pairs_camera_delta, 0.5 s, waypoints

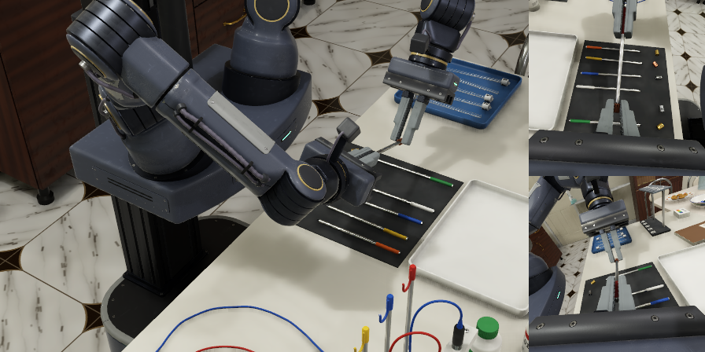R 161 -29 1271, 55 -23 80, 77 51 -38, 5. L 229 -67 1366, -32 94 9, -82 -32 47, 9. Camera 896, -5 -78 -62

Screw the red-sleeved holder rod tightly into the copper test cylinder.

R: position x=+0 y=+0 z=+0 rotation rx=+35.5 ry=-15.3 rz=+52.4 grip=-5 | L: position x=+0 y=+0 z=+0 rotation rx=+0.0 ry=-0.1 rz=+0.0 grip=-9
